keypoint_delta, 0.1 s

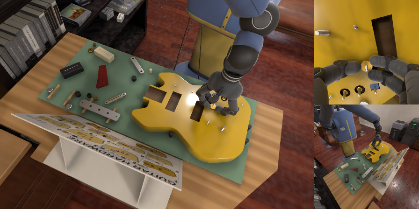R 258 657 406, 0 100 0, -77 0 64, 13, tips 0 -22 159, 15 14 161, -15 13 160. Base. Camera 716, 6 85 52, 100 -8 0

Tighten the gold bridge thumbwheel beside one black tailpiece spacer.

R501500501495501501503501496t500502499i500499499m500497500 B500500500
